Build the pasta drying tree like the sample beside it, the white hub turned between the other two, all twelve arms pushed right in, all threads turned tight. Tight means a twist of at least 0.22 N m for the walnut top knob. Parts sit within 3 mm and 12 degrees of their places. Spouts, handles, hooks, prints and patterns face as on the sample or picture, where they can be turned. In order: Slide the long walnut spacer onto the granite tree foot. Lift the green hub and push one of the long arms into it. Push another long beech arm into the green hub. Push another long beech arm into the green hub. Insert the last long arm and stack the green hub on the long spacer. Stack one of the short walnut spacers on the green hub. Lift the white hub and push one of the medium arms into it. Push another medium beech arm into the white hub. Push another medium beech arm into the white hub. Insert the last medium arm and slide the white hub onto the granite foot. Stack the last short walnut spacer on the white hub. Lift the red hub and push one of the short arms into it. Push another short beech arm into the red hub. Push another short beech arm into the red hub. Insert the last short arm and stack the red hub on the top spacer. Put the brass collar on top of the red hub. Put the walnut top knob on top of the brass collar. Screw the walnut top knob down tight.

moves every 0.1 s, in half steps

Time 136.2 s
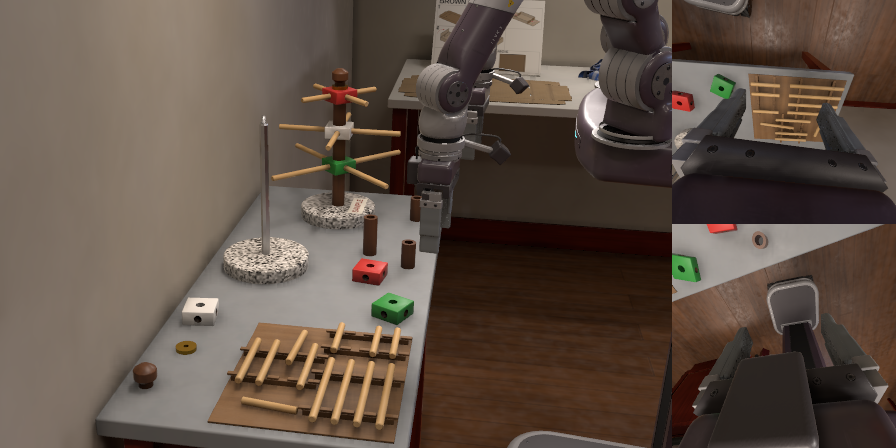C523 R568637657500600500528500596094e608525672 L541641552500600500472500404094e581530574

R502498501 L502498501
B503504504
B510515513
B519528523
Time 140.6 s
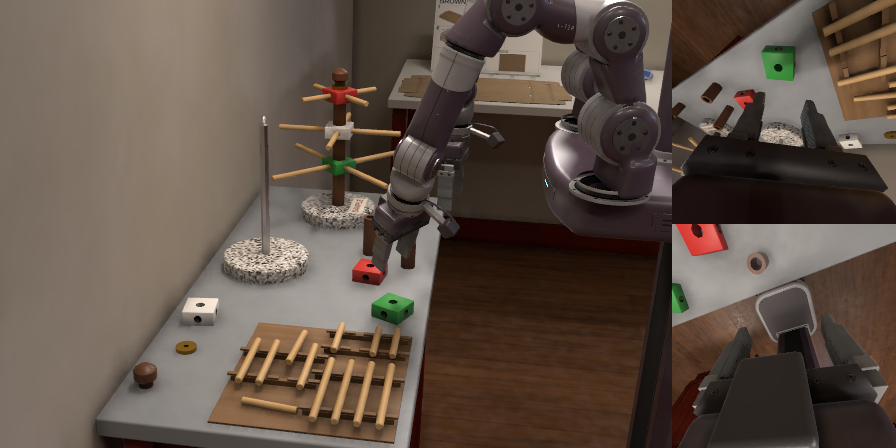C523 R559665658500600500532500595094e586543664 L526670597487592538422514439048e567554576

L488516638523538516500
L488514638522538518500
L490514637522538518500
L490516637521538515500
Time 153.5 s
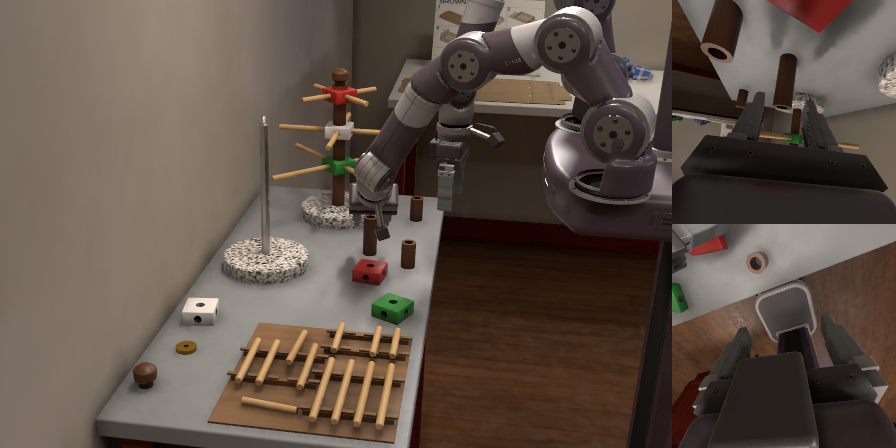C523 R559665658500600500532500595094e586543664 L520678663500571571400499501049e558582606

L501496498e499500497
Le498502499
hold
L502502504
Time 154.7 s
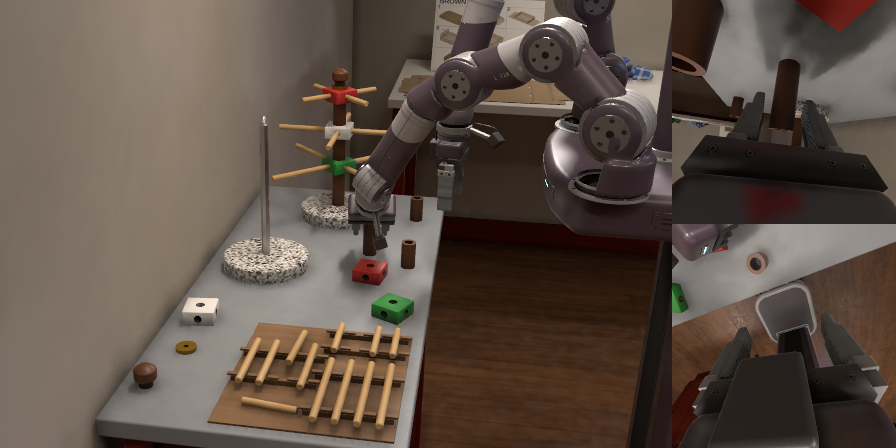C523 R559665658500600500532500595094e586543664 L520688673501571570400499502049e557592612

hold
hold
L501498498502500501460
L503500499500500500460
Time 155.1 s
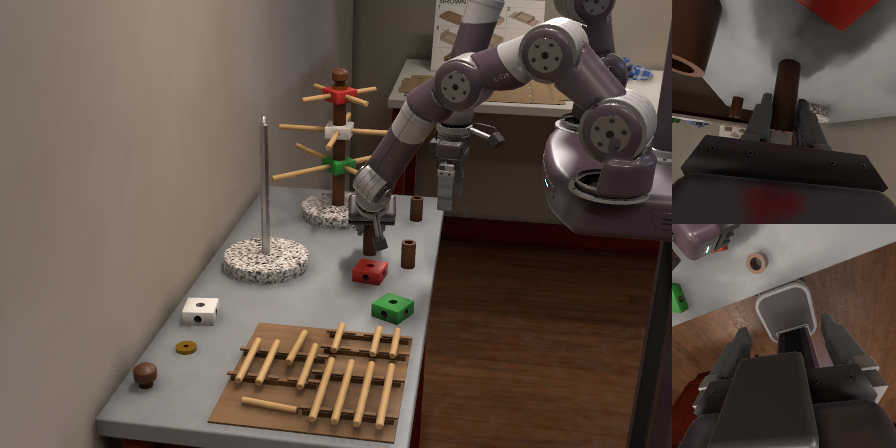C523 R559665658500600500532500595094e586543664 L520688673500571571400499501029e557592612

L503500499500500500468
hold
hold
hold
L500486500
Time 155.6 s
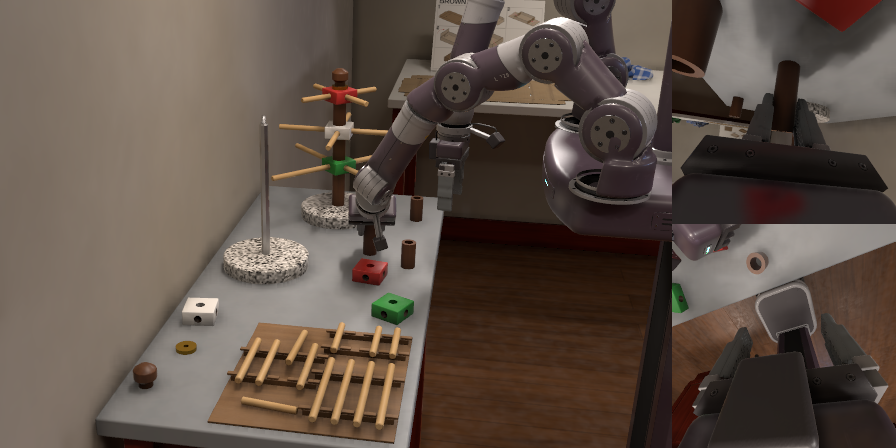C523 R559665658500600500532500595094e586543664 L520688673500571571400499501029e557592612

L500470500
L498448499500498500500
L493428496501496498500
L474408489501492498500
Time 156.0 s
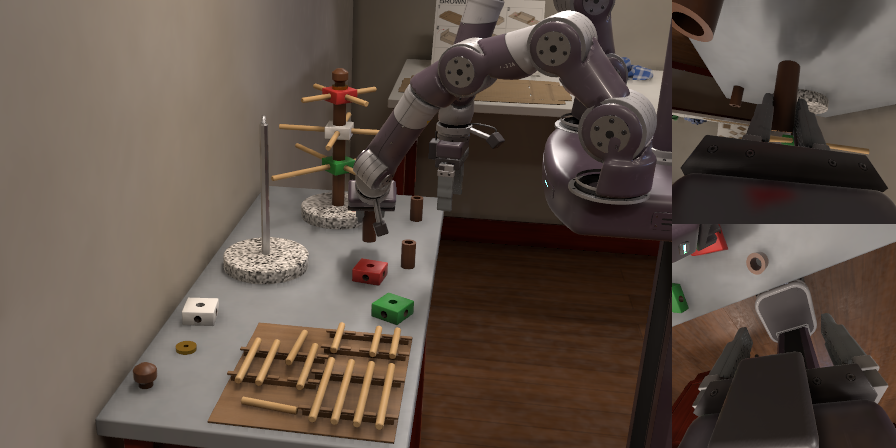C523 R559665658500600500532500595094e586543664 L519678673499571571400499500029e559584611

L454396483501488498500
L442390480501486498500
L440386479502484497500
L440382479501482498500
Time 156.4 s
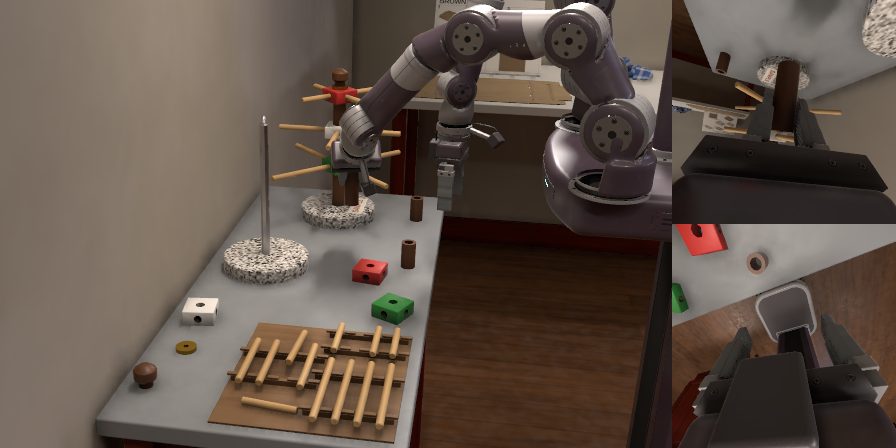C523 R559665658500600500532500595094e586543664 L508656669493570571401501489029e560570606

L440380479501482498500
L440380479500482500500
L440384479500480500500
L436386477498478499500
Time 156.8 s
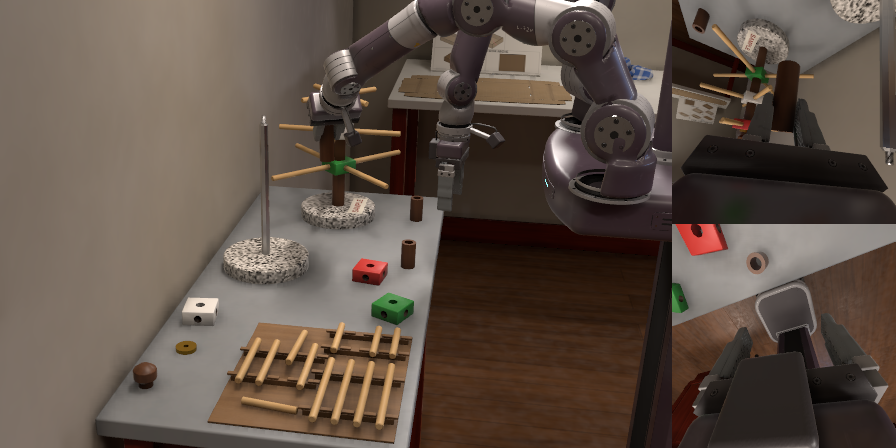C523 R559665658500600500532500595094e586543664 L494630664483570569403502475029e561558602

L435388476498476499500
L427392474499472502500
L422402471499470502500
L417424470499466502500
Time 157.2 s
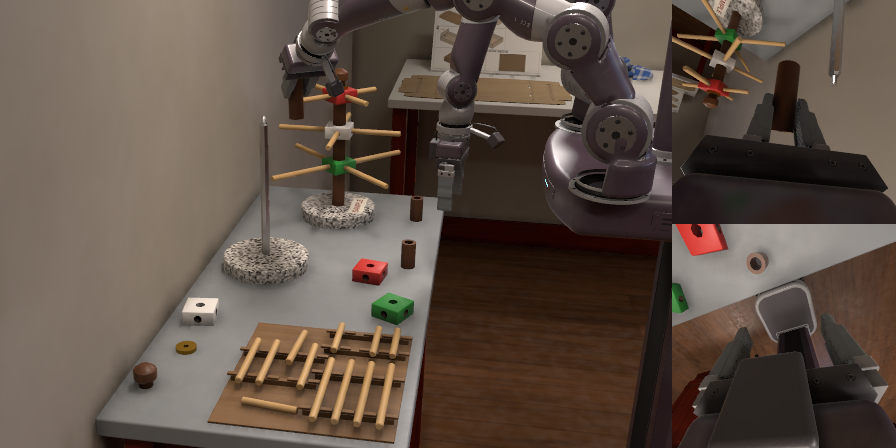C523 R559665658500600500532500595094e586543664 L478608658470571564410501456029e560553600

L419452471500464504500
L444484480500474504500
L474504489501486503500
L493508496
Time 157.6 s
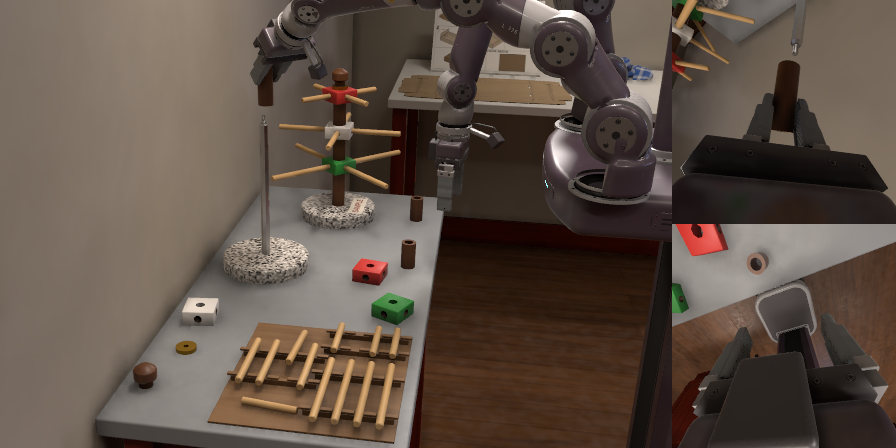C523 R559665658500600500532500595094e586543664 L465602654457571557420499440029e556555600

hold
hold
L502500501
hold
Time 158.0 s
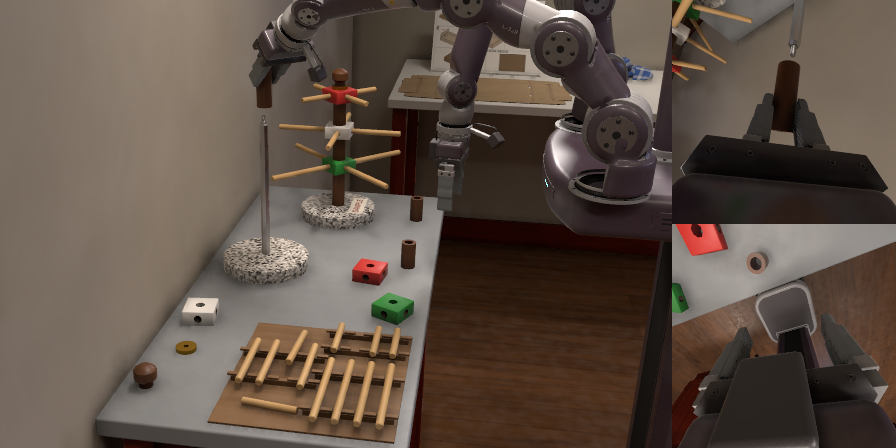C523 R559665658500600500532500595094e586543664 L465603654457571556420499440029e556555600

hold
L503502499
R503498499 L504508498497500501500
L502518497494500501500
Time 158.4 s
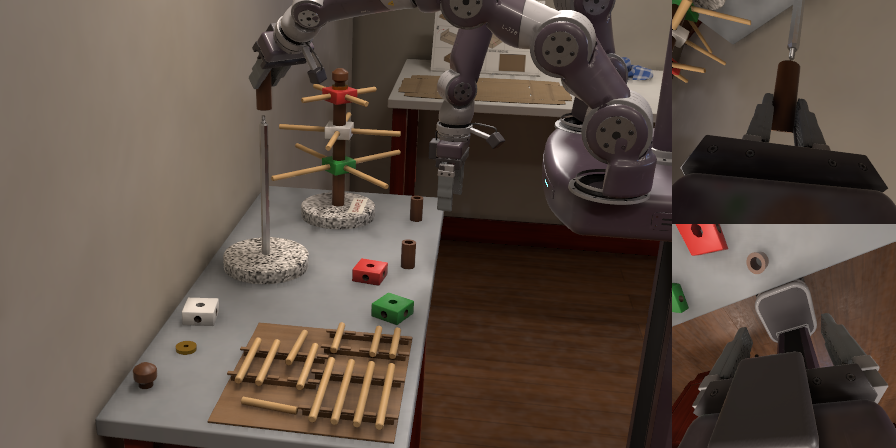C523 R559665658500600500532500595094e586543664 L465605653457571556420498440029e556556600

L502524497494500501500
L503526499
L503522499
L503522499
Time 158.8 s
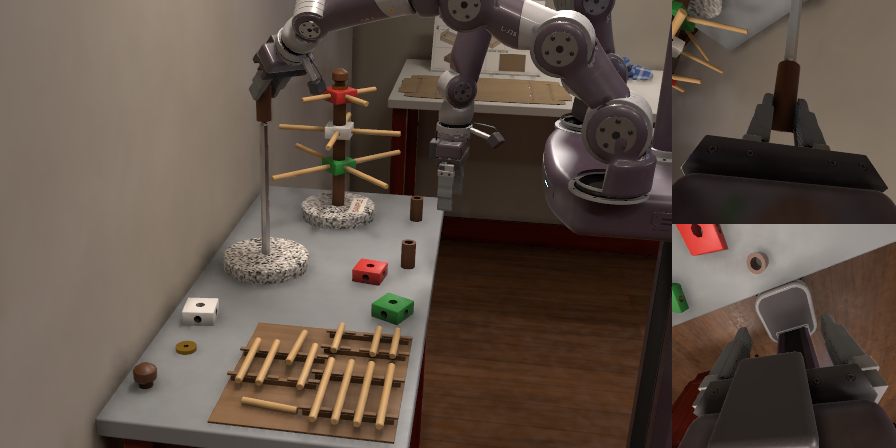C523 R559665658500600500532500595094e586543664 L465610653457572554420497440029e555557600

L503522499
L503516499
L504512498
hold
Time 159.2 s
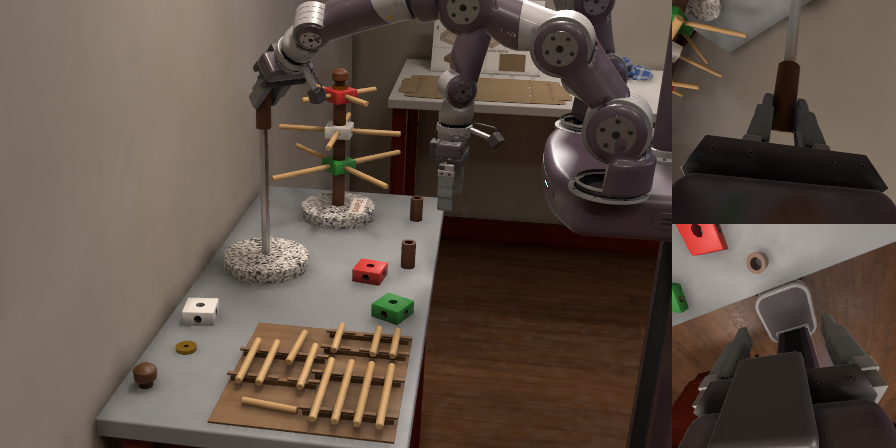C523 R559665658500600500532500595094e586543664 L465614653456572554420497440029e555558601

hold
hold
hold
L503510499
L503524499
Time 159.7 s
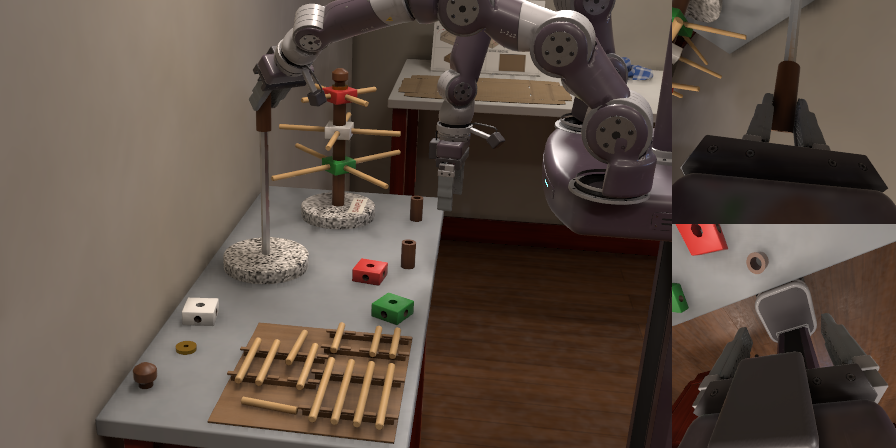C523 R559665658500600500532500595094e586543664 L465616653456572554420497440029e555559601

L503548499
L503570499
L502586501
L502590501
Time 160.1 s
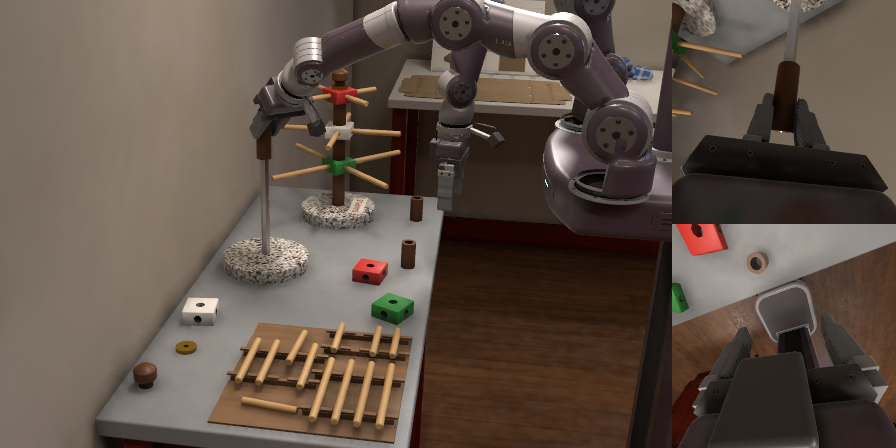C523 R559664658500600500532500595094e586543664 L465631653457572554420497440029e552564601

L503594499
L502598501499500502500
L502596501
L502598501
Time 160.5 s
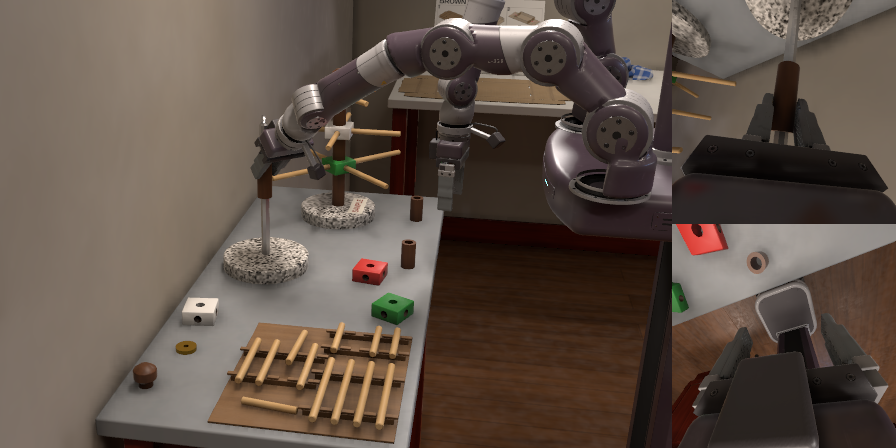C523 R560664658500600500532500595094e586543664 L465652653457572554420497440029e549576603

L502598501
L502596501e484572507
L502590501e485568505
Re498500499 L502580501
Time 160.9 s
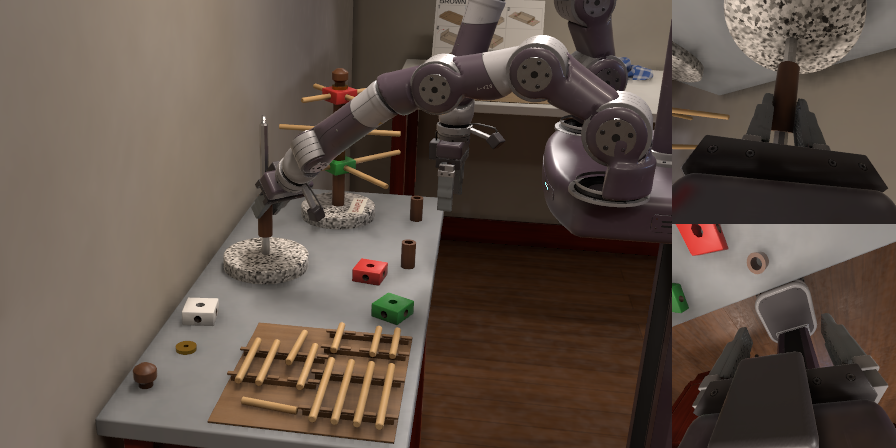C523 R559665658500600500532500595094e587543664 L465673653457572554420497440029e546591604

L502560501
L502536501
L502522501
L502510501
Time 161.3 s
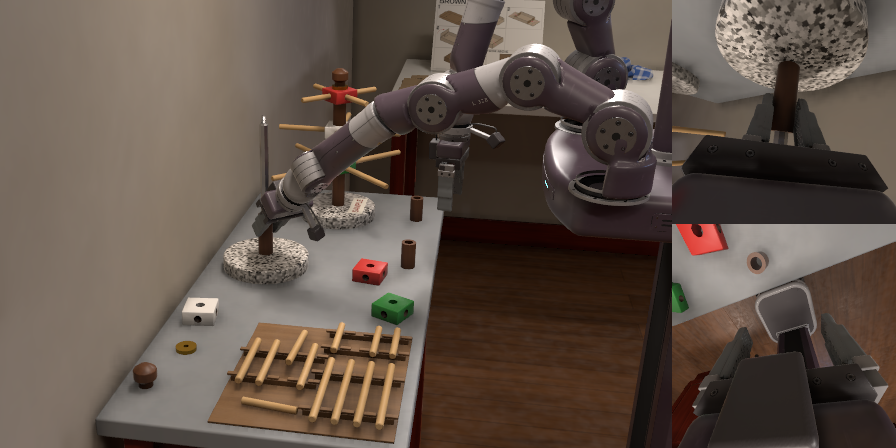C523 R559664658500600500532500595094e586543664 L465681653456572554420497440029e545600604

hold
hold
L506498499
L509498496
L519498493
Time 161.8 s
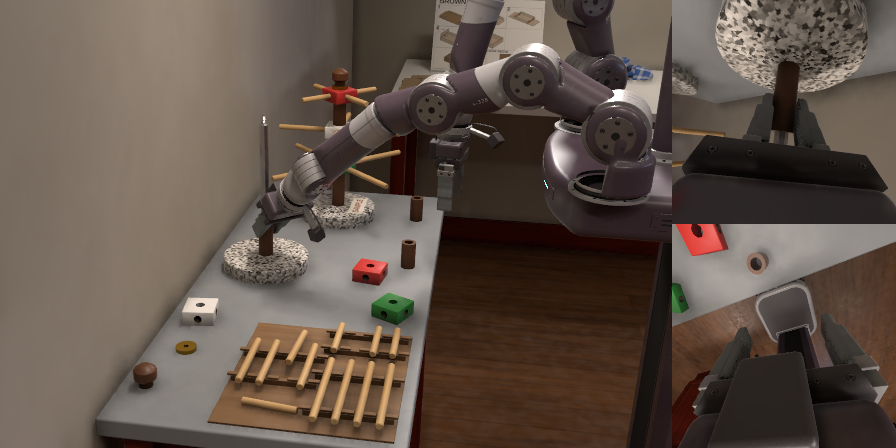C523 R559665658500600500532500595094e586543664 L465681653456572554420497440029e545600604

L528496489
L540496485
R506496499502500501500 L543496487
L536498494
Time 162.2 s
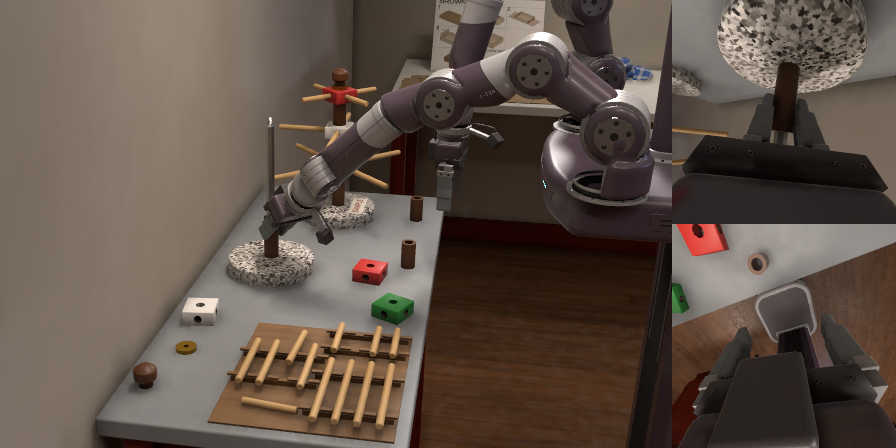C523 R559664658500600500532500595094e586543664 L470681649455572554421497439029e549597602

L526498504
R502500504
hold
L508500510
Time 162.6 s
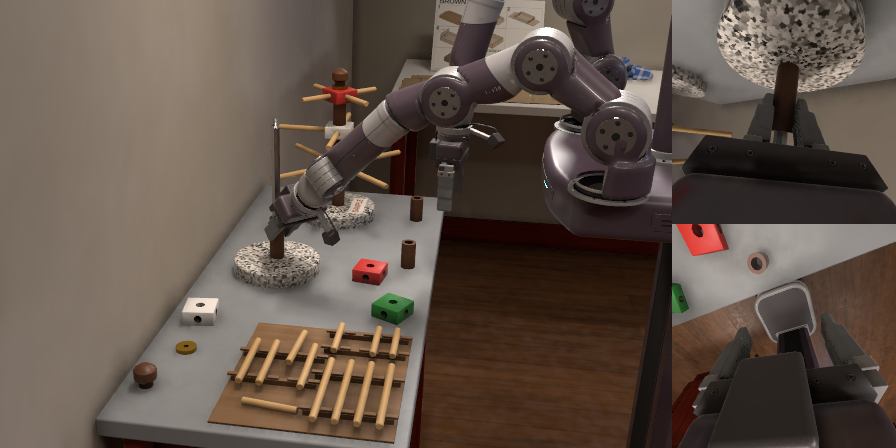C523 R559664658500600500532500595094e586543664 L472680649455572554421497439028e550596601

L504500512
hold
hold
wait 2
L506498509500502500500
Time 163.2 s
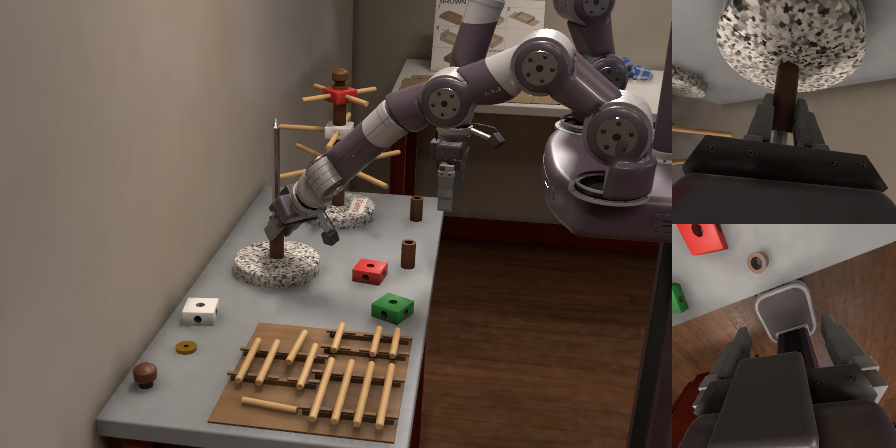C523 R559664658500600500532500595094e586543664 L472680649456572554421497439028e550596601

L510498504
L515498498500500500500
L526496492
L536496487
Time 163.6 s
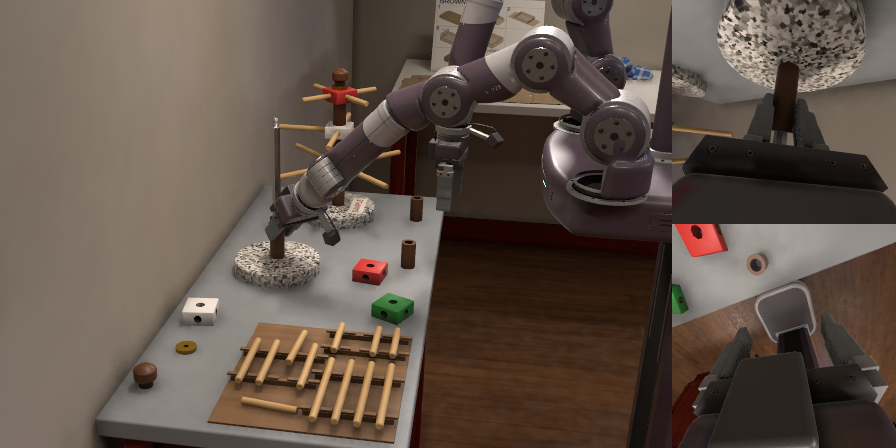C523 R559665659500600500532500595094e586543664 L472680648455571554421497438028e551595601

L542498486
L537498490
L529498499
L520500505
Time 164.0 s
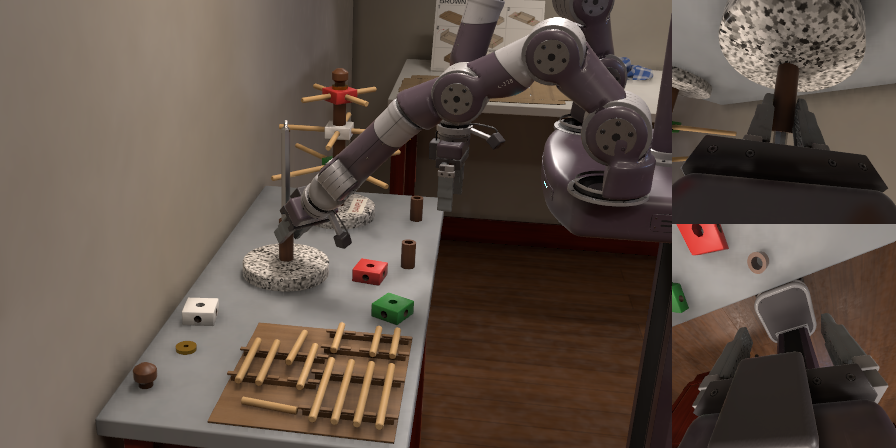C523 R559664658500600500532500595094e586543664 L477680644455571554422497438028e555594599

hold
L509498508
L505498510
hold
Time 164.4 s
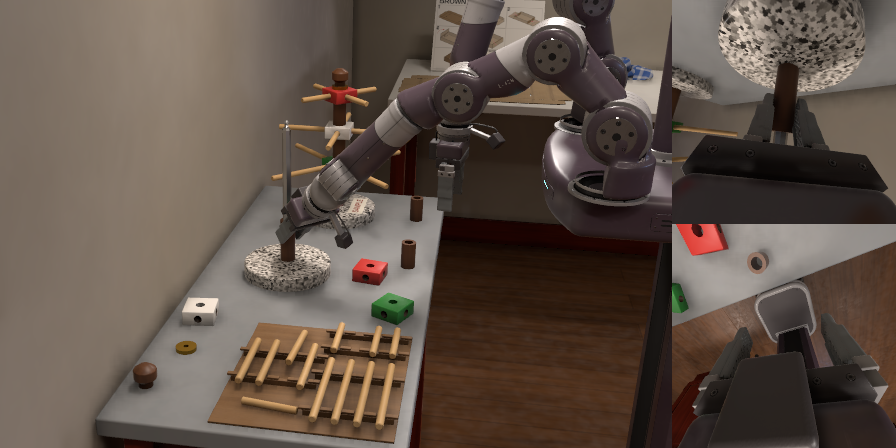C523 R559664658500600500532500595094e586543664 L478680645455571554421497438028e554594599

hold
hold
L507498507
L511498502500502500500
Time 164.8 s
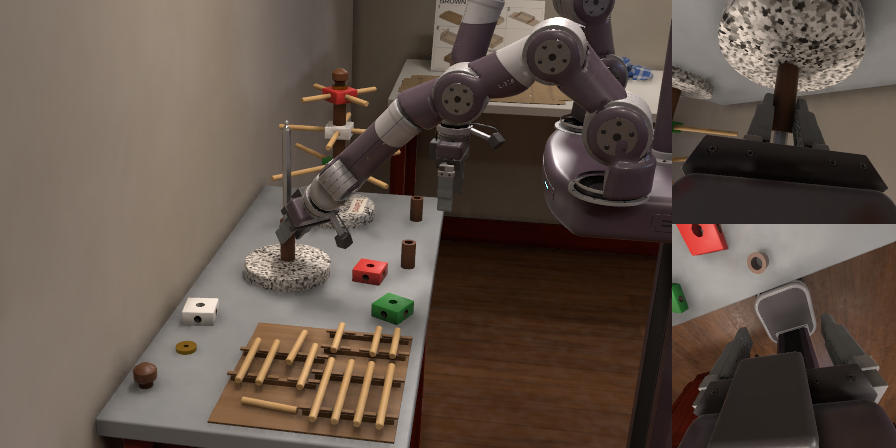C523 R559665658500600500532500595094e586543664 L478680645455571554421497438028e555594599

L518498497500500500500
L527498491
L531498488
L530498490
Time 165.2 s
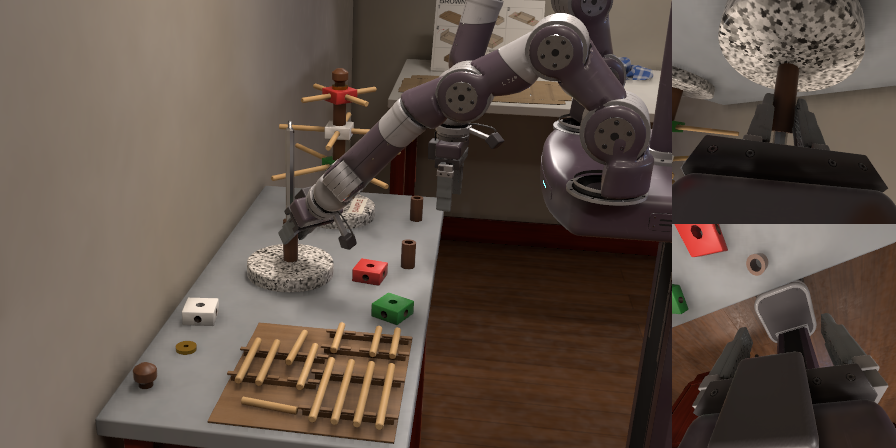C523 R559665659500600500532500595094e586543664 L480680643454571554422497437028e557593598

hold
L514498499
L508498503
L504498505
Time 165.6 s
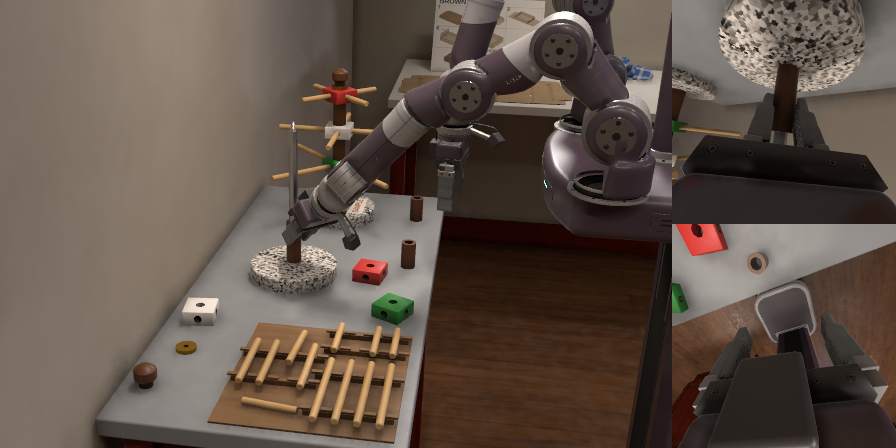C523 R559664658500600500532500595094e586543664 L481680642455571554422498438028e557593597

hold
hold
L505498503500502500518
hold
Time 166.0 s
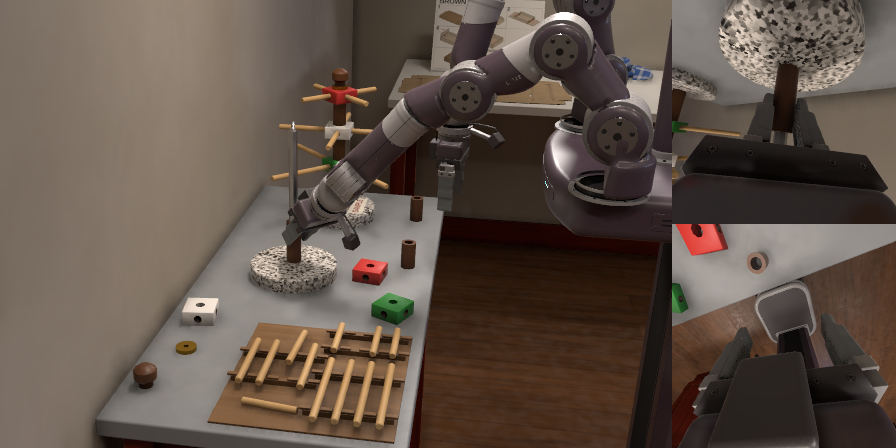C523 R559665658500600500532500595094e586543664 L481680643455571554422498438030e557593597

hold
hold
L503496499
L507488493
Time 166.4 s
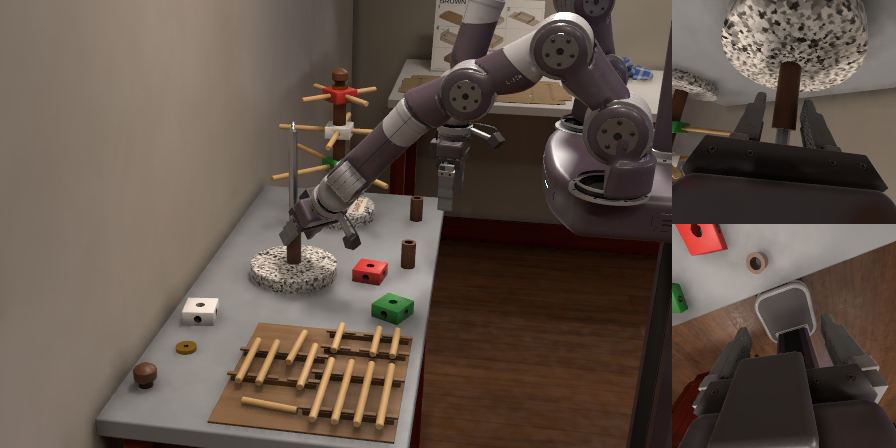C523 R560664658500600500532500595094e586543664 L482680643456571554421498438046e557592597

L515476483
L525460471504496498500
L534454460508488491500
L537458455519472474500
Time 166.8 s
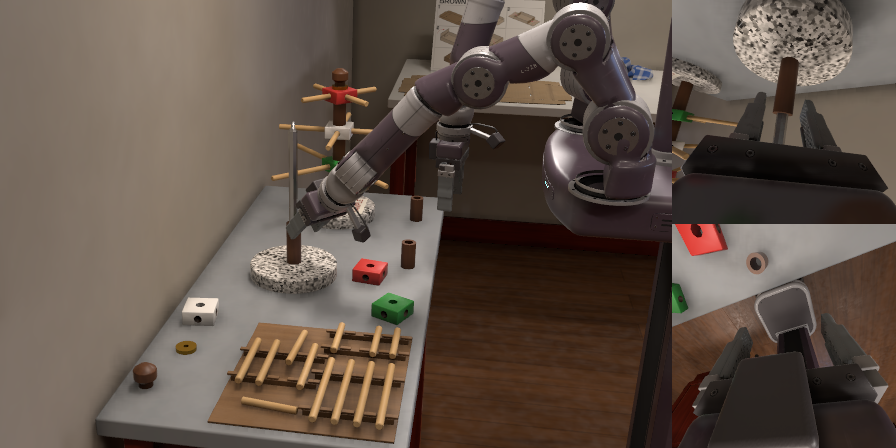C523 R559665658500600500532500595094e586543664 L486673637455571554424501435046e562585594

L538468453529456457500
L537476452535446447500
L536480457536444445500
L528484466528454454500
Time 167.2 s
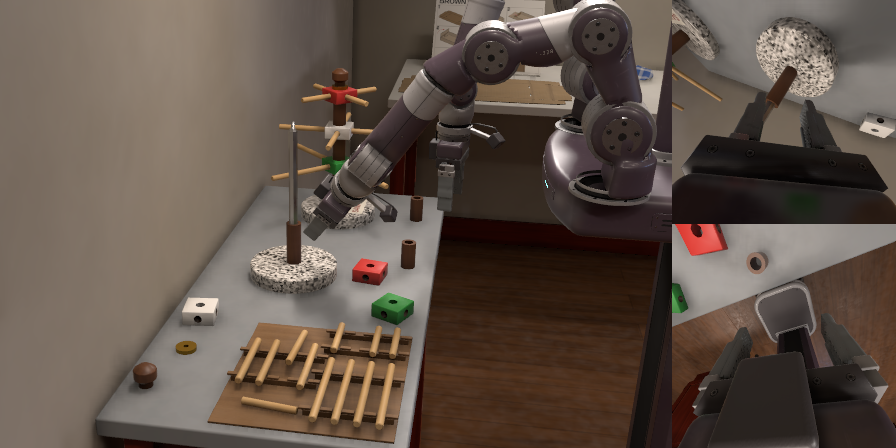C523 R559665658500600500532500595094e586543664 L494667627460573556459541418046e563574588

L521490478520468468500
L512494488511484483500
hold
hold
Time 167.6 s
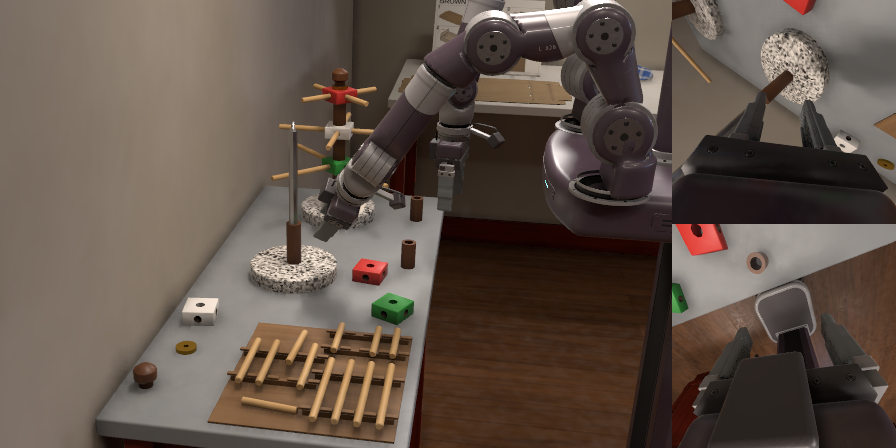C523 R559664658500600500532500595094e586543664 L496666624463573557479553418046e563571586

hold
hold
B499505498
B498514495
B497524491
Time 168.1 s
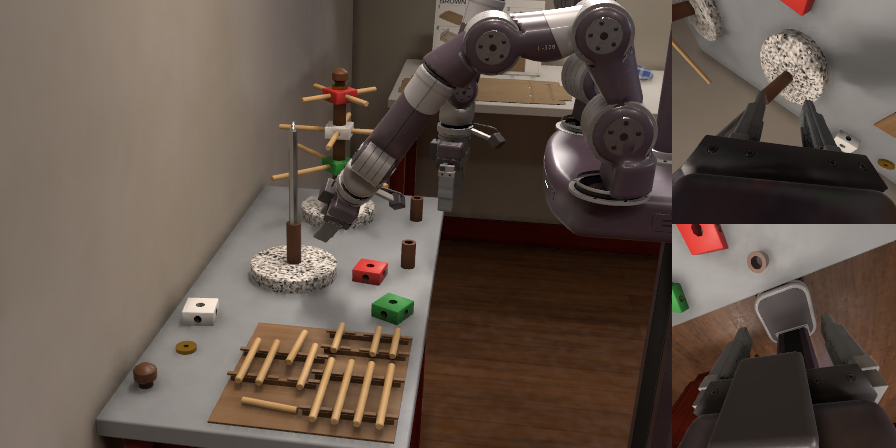C523 R560665657500600500533500595094e586543661 L496666623463574557478552418046e563571584

B496533488
B495542485
B495550482
B494556480
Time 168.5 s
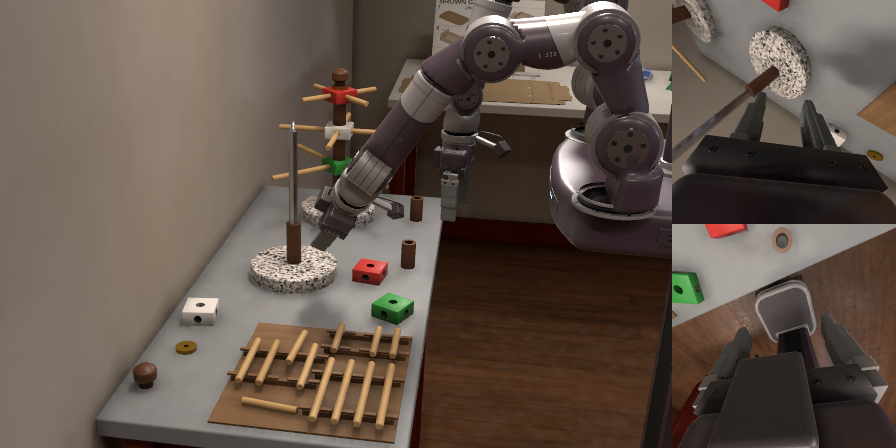C523 R560664642500600500537500593094e587543646 L496666612466574558474553419046e560571570

B493561478
B493565476
B493567475
B493568475
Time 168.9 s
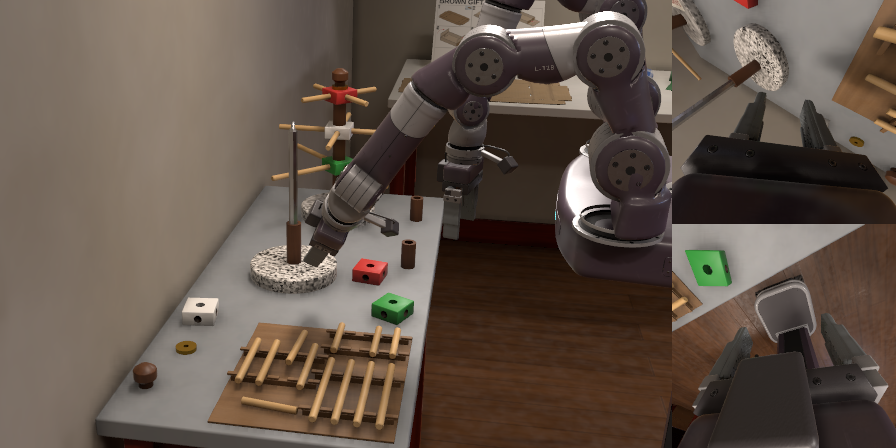C523 R560664620500600500543500590094e587543622 L493666594470573561469553421046e554571548

B493568476
B493566476
B493562477
B493557479
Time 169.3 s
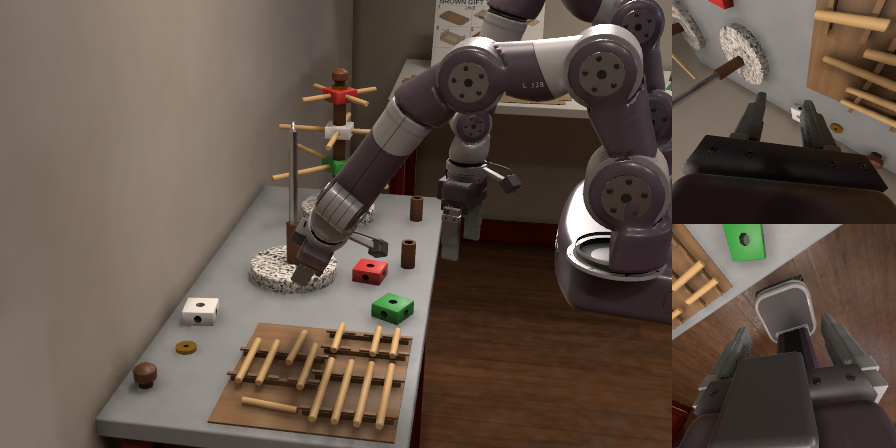C523 R557664596500600501550500587094e585543597 L489666575475573563463553424046e547571526

B494551481
B495544484
B496536487
B497527490
